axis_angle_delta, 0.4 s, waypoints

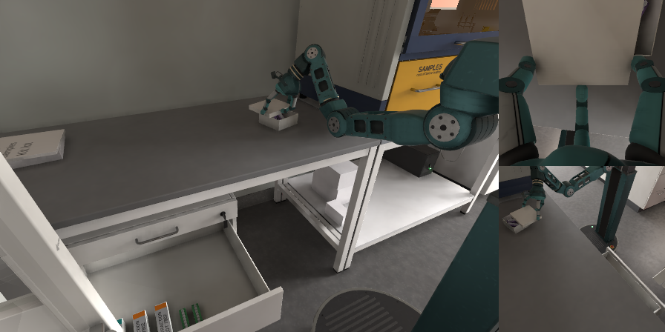R 667 82 956, 22 1 -97, -29 -95 -7, 99, tips 0 -84 152, 74 43 151, 3 -2 142. Camera -228 656 1338, 77 -36 -52, -43 -90 0

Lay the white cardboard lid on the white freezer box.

position: 2.3 -10.1 -0.8; rotation: 0.88 -0.09 0.46 7.5; gripper: 8.5; thumb: 0.0 0.4 0.2; index: -0.6 -0.3 0.2; middle: 0.0 0.0 0.0
